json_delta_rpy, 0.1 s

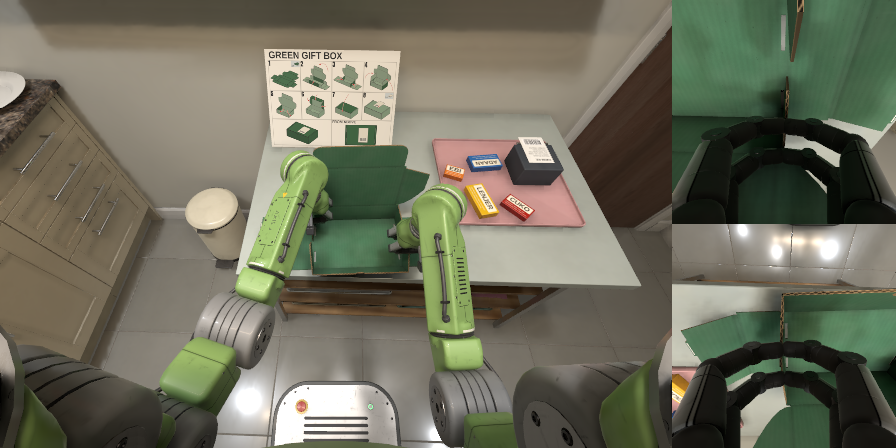R 476 -179 85, 26 1 -97, -3 100 0, 0, tips 19 -6 128, 18 5 130, -18 6 131, -18 -5 131. L 576 65 68, 26 1 -97, -3 100 0, 0, tips 18 5 128, 18 -5 128, -18 -6 130, -18 4 129. Base. Head 0 57. Camera 98 0 768, 54 0 -84, 0 -100 0

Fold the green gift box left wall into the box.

{"right": {"position": {"x": 7.5, "y": 0.2, "z": -2.3}, "rotation": {"roll": 0.0, "pitch": 2.0, "yaw": 0.0}}}
